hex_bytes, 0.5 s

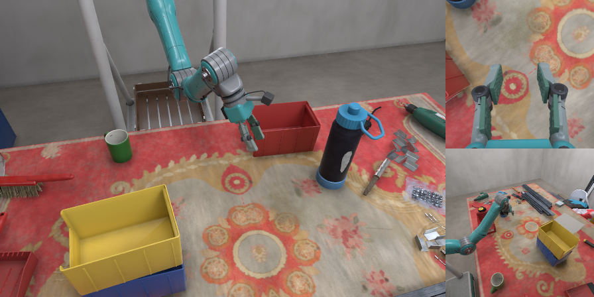R 93 626 684, 44 87 -22, -40 -4 -91, 44. Camera 853, 0 69 72, 100 0 0

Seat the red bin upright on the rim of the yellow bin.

8591D5A20A4385D47A8AA
